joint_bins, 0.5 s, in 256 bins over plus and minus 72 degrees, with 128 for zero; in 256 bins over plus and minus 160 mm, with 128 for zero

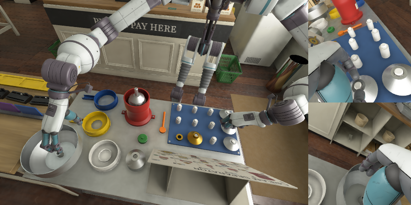R joints 69 44 -39 81 -135 65 -160, 875 -382 157, 0 0 -100, 100 3 0, 107, tips 21 -6 153, 30 121 154, 6 121 155. L joints 29 61 -28 115 87 -62 -41, 481 265 36, -15 -6 -99, -33 94 -1, 12, tips 24 -35 133, 26 -81 135, 9 -54 93. Torso joints 486. Camera 1017 26 712, -60 -22 -77, -37 93 3

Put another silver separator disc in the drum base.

128 128 128 128 128 128 128 228 128 128 128 128 128 128 128 128 128 128 128 128 128 128 128 128 0 129 126 126 128 131 126 128 128 124 128
